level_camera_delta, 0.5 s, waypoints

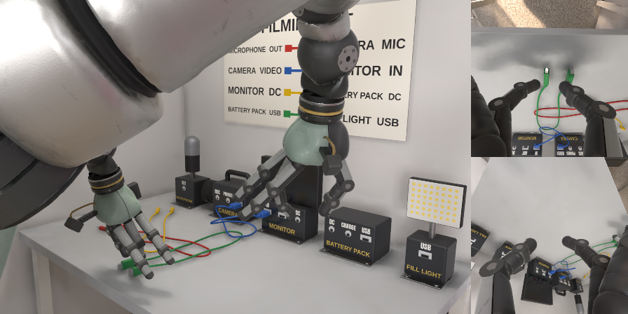R 109 203 629, -4 97 26, -99 0 -14, 35, tips 0 -27 145, 23 100 131, 0 26 147, -23 102 129. L -203 349 794, 18 96 19, -69 -1 72, 25, tips 0 23 145, 23 -102 130, 0 -20 146, -23 -102 130. Base. Camera 395, 0 20 98, 100 0 0

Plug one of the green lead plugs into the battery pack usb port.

R500500500500500500499t500500500i500502498m500500500r500500501 L500502499500500500501t500500500i500499499m500500500r500500500
